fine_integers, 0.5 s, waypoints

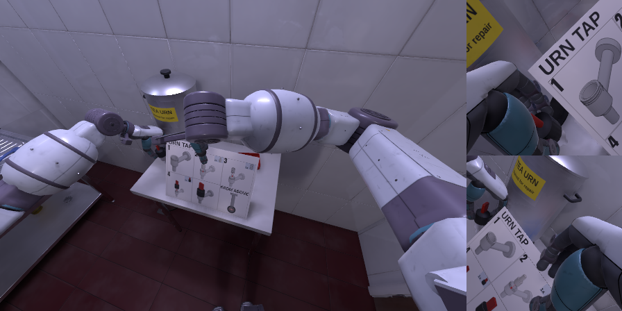R 522 48 333, 5 2 -100, 99 10 6, 41, tips 21 27 153, 33 89 155, 9 88 154. L 697 271 190, -1 1 -100, -74 68 1, 35, tips 23 -29 154, 34 -84 155, 9 -84 155. Base. Camera 141 -10 721, 67 -8 -74, -12 -99 0
52196,4802,33349,20861,23124,809,4090,2131,2722,15341,3347,8862,15471,885,8841,15435,69664,27096,19010,12642,-28733,-141,3517,2255,-2852,15360,3445,-8378,15482,890,-8440,15493,0,0,0

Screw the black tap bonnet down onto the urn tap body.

52243,4796,33340,20861,23124,807,4117,2179,2711,15342,3344,8866,15468,880,8839,15501,69589,27242,18995,18071,-25671,-227,4904,2234,-2108,15329,3358,-9339,15487,891,-9226,15482,2,7,1
